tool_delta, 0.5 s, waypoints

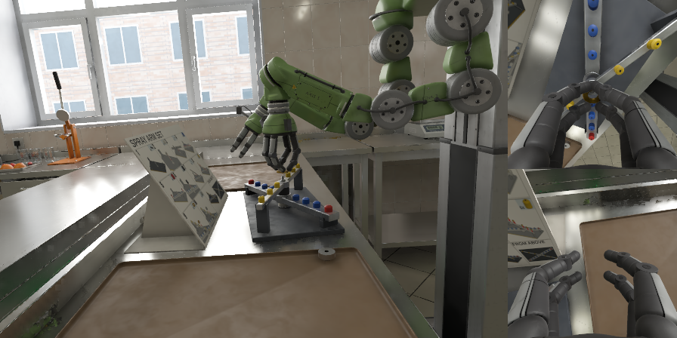R -68 178 1217, -60 79 7, 12 0 99, 35, tips 18 -25 147, 18 25 147, -18 26 147, -18 -25 147. L 66 191 939, 0 100 -1, 87 0 49, 0, tips 19 4 146, 18 -7 147, -18 -9 147, -18 12 147. Base. Camera 327, -1 20 98, 100 7 0

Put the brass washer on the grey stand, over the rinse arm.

R499500500501500498501t500499500i500500500m500500500r500499500 L498499501500500500500t499490495i500516492m500516492r500482492 B500500500
